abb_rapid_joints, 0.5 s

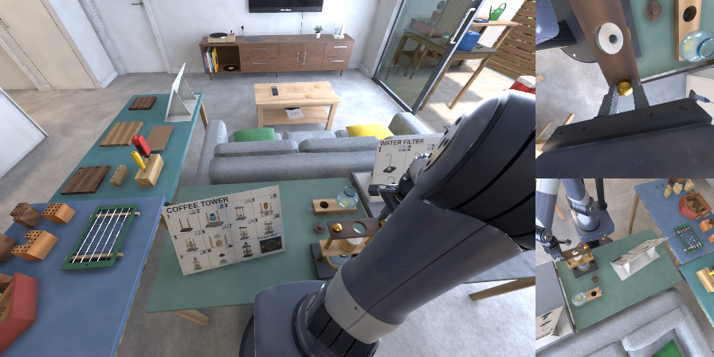R joints 45 16 108 0 56 46, 294 -237 298, 0 0 -100, 100 -2 0, 26. Torso joints 542. Base. Camera 18 146 845, 66 -5 -75, -8 -100 0
MoveAbsJ [45.2,16.3,108.0,-0.2,56.0,45.9], vmax, fine, tool0;
g_MoveTo 26.3;
Set_torso [541.8];
Set_base [0.0,0.0,0.0];

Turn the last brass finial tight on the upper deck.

MoveAbsJ [45.1,16.3,107.7,0.1,56.2,114.4], vmax, fine, tool0;
g_MoveTo 0.3;
Set_base [-0.1,-0.1,0.0];
